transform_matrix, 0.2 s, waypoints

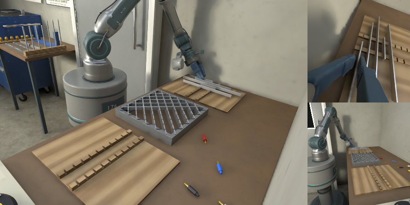R 398 459 848, 67 5 -74, 8 -100 1, 11. Base. Camera 954 -575 1273, -59 66 -47, 72 69 6
matrix: 0.741 0.076 0.667 0.398 0.061 -0.997 0.046 0.459 0.669 0.006 -0.743 0.848; gripper: 0.011
base: 0.000 0.000 0.000

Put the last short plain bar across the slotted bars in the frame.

matrix: 0.741 0.076 0.667 0.398 0.060 -0.997 0.047 0.459 0.669 0.006 -0.743 0.847; gripper: 0.000
